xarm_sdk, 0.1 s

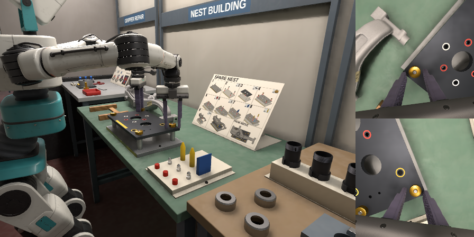R 531 -222 74, 0 0 -100, 89 -46 0, 44. L 509 104 75, 0 0 -100, -60 -80 0, 44. Base. Camera 98 -1013 384, 48 83 -30, 87 -50 0
right.set_servo_cartesian([531.2, -222.1, 73.9, 180.0, 0.1, 62.7])
right.set_gripper_position(290)
left.set_servo_cartesian([509.2, 104.0, 74.7, 180.0, 0.2, -37.2])
left.set_gripper_position(289)
base.move(0.0, 0.0, 0.0)

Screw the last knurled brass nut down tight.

right.set_servo_cartesian([535.1, -213.6, 73.9, 179.9, 0.0, 62.7])
left.set_servo_cartesian([516.1, 97.8, 74.6, 180.0, 0.1, -37.2])
base.move(-0.1, 0.1, 0.0)
